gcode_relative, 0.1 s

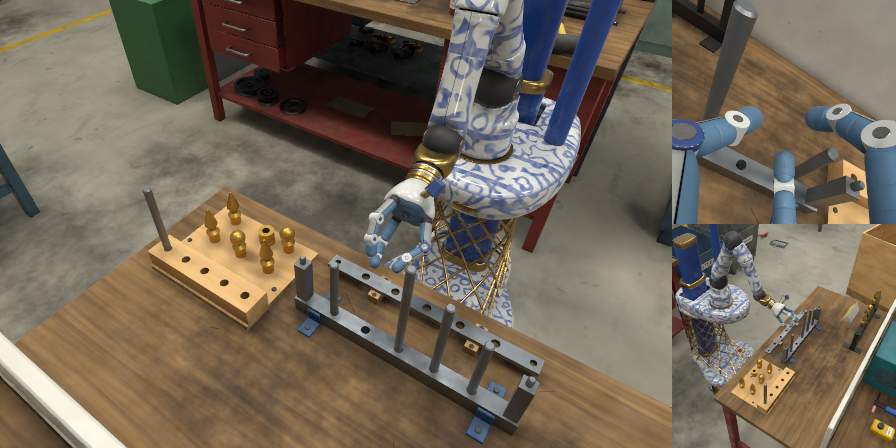R 594 2 194, 93 2 -37, 3 -100 1, 39, tips 0 -28 147, 24 14 146, -24 14 147. Base. Camera 1081 214 777, -61 -38 -69, -53 85 0

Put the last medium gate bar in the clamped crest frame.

G91 G1 X-0.1 Y-23.5 Z1.8 A-0.3 B-0.4 C-1.2 S39.3
